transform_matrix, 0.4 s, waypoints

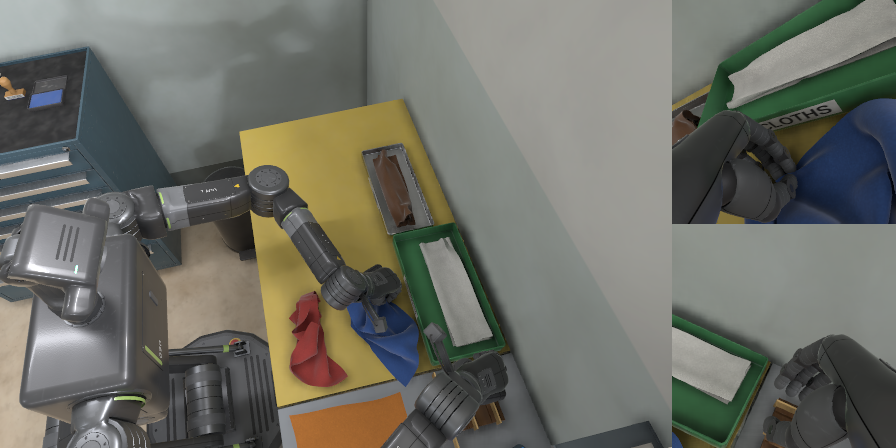R 675 -206 168, 0 34 -94, 100 0 0, 29, tips 15 25 124, 21 69 125, 4 69 125, -12 70 122, -28 71 109. L 578 13 13, 0 0 -100, -93 -38 0, 0, tips 16 -43 121, 21 -58 123, 4 -59 124, -13 -58 122, -28 -60 109. Base. Camera 431 -357 1037, 7 51 -86, 97 -23 -6
right matrix: -0.001 1.000 -0.004 0.675 0.940 0.003 0.340 -0.206 0.340 -0.003 -0.940 0.168; gripper: 0.029; thumb: 0.015 0.025 0.124; index: 0.021 0.069 0.125; middle: 0.004 0.069 0.125; ring: -0.012 0.070 0.122; little: -0.028 0.071 0.109
left matrix: 0.378 -0.926 -0.001 0.578 -0.926 -0.378 -0.004 0.013 0.003 0.002 -1.000 0.013; gripper: 0.000; thumb: 0.016 -0.043 0.121; index: 0.021 -0.058 0.123; middle: 0.004 -0.059 0.124; ring: -0.013 -0.058 0.122; little: -0.028 -0.060 0.109
base: 0.000 0.000 0.000

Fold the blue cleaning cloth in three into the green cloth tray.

right matrix: -0.001 1.000 -0.005 0.675 0.940 0.003 0.341 -0.206 0.341 -0.004 -0.940 0.168; gripper: 0.028; little: -0.028 0.072 0.109
left matrix: 0.377 -0.926 0.000 0.578 -0.926 -0.377 -0.003 0.013 0.003 0.002 -1.000 0.015; thumb: 0.016 -0.048 0.120; index: 0.021 -0.053 0.123; middle: 0.004 -0.057 0.124; ring: -0.013 -0.055 0.122; little: -0.028 -0.058 0.109
